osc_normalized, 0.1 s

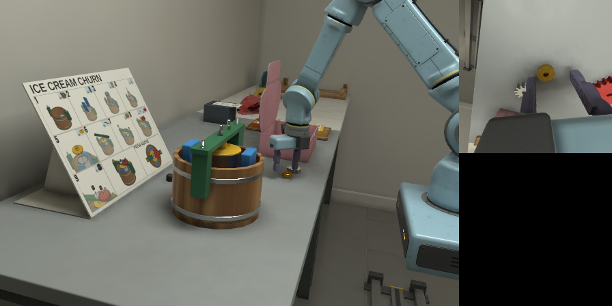R 464 -153 37, 0 0 -100, 74 67 0, 50. Base. Camera 320 1040 407, 26 -92 -28, -95 -29 7

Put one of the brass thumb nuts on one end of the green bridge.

[0.000, 0.000, -0.025, 0.005, -0.004, 0.000, -0.12, 0.000, 0.000, 0.000]
